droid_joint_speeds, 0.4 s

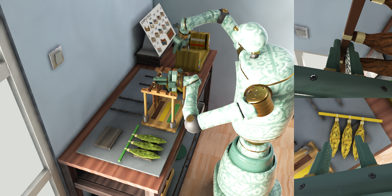R joints 139 59 -113 111 127 -111 119, 510 -334 294, 29 -20 -94, -57 -82 0, 42. L joints 74 9 -79 105 12 -114 25, 599 -13 267, 100 4 0, 0 1 -100, 11. Torso joints 258. Base. Camera 369 1296 1156, 17 -78 -60, -98 -18 -5

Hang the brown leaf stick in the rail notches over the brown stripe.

[0.00, 0.00, 0.00, 0.00, 0.00, 0.00, 0.00, 0.62, -0.01, 0.00, -0.02, -0.02, -0.02, 0.02, 0.01, 1.00, 0.000, 0.000, 0.000, 0.000]
